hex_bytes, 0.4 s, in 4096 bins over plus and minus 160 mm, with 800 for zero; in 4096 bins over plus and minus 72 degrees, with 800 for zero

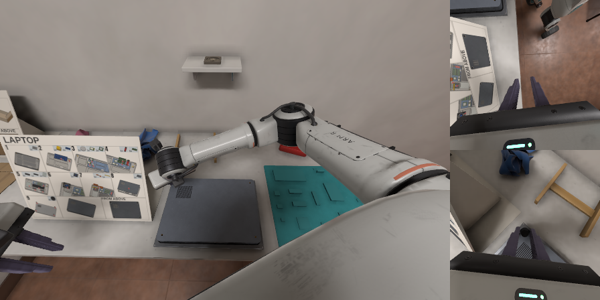R -193 519 328, -25 89 38, 84 0 55, 28. L -423 450 65, 0 100 0, 8 0 -100, 31. Base. Head -24 47. Camera 1367, 0 73 68, 100 0 0

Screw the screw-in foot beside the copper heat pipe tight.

80980080990D7FC5E3C8A800800800800800800C0D800800800800800
